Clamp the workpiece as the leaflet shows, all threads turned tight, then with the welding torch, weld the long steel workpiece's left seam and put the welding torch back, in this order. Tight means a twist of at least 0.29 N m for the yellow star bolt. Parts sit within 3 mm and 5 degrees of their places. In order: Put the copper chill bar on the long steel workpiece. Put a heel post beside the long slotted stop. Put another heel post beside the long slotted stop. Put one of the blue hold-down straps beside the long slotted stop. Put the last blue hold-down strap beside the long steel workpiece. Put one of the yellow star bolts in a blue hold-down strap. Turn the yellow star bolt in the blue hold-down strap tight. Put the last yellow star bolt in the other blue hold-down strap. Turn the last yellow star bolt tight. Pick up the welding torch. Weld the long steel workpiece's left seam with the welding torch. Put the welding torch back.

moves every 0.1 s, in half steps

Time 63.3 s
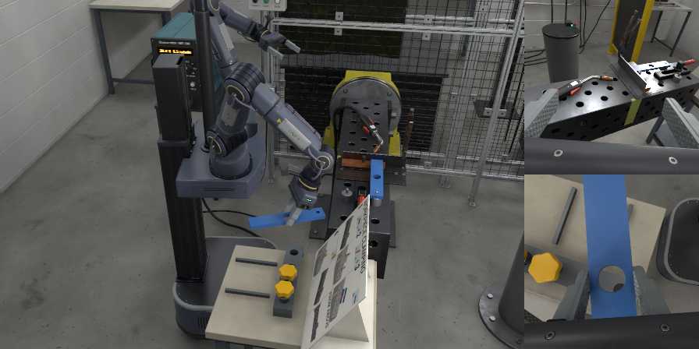C533 R515744565454588491482500598044e485641586 L525686764573530439438494422110e442630744

R532474550500538500500
R535478549500538500500
R536478550500538500500
R535482552500536500500
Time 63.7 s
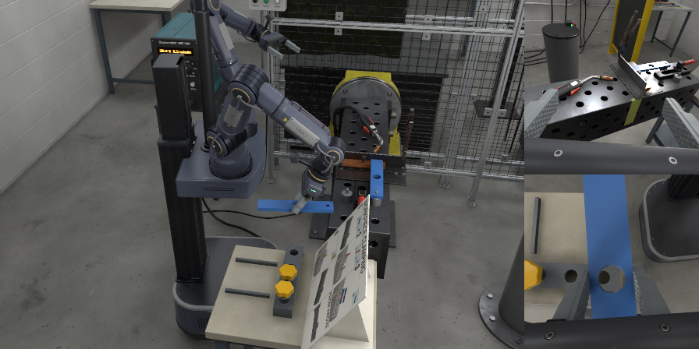C533 R521741574453588503507500600044e488642586 L525686763573530439438494422110e442630744

R537486553500536500500
R537490553500538500500
R537492553500538500500
R537492553500536500500
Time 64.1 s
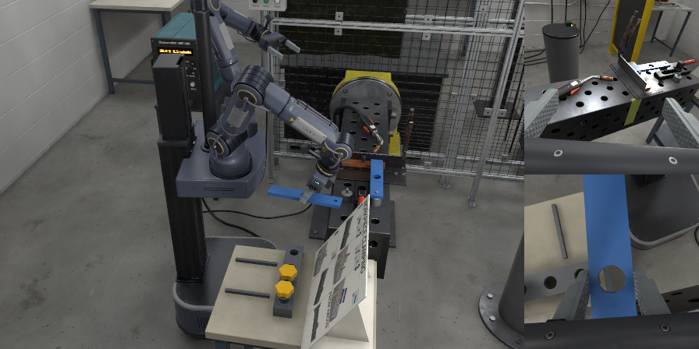C533 R529739585456589515534500594044e492643586 L525686763573530439438494422110e442630744

R540494552500536500500
R539494554500538500500
R539494554502538501500
R540494552502536501500
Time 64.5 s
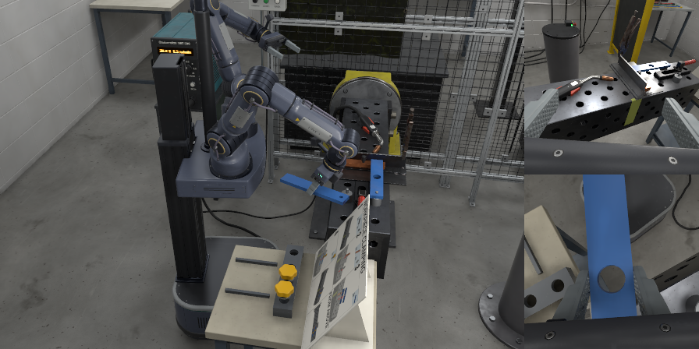C533 R539739597463588528561501580044e496644587 L525686764573530439438494422110e442630744

R540494552500536500500
R538494551500536500500
R540494552500538500500
R541494551500538500500
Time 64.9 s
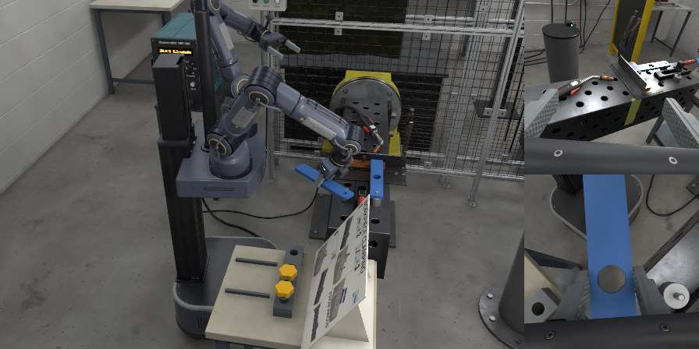C533 R547739608471588537580501560044e499644589 L526686764573530439438494422110e442630744

R539492550500538500500
R539492550501536498500
R539494550501536498500
R539494550500536500500
